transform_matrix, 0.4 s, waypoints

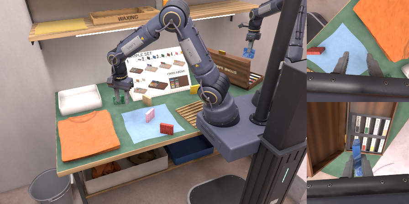R 483 -361 1072, 0 0 -100, 53 -85 0, 14. L 301 540 1032, 0 1 -100, 71 71 1, 40. Base. Camera -613 714 1614, 79 -28 -55, -36 -93 -4
right matrix: 0.850 0.527 -0.002 0.483 0.527 -0.850 0.004 -0.361 0.000 -0.005 -1.000 1.072; gripper: 0.014
left matrix: -0.705 0.709 0.004 0.301 0.709 0.705 0.005 0.540 0.001 0.006 -1.000 1.032; gripper: 0.040
base: 0.000 0.000 0.000

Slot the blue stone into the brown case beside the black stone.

right matrix: 0.928 0.372 0.000 0.460 0.372 -0.928 0.003 -0.361 0.001 -0.002 -1.000 0.983; gripper: 0.000
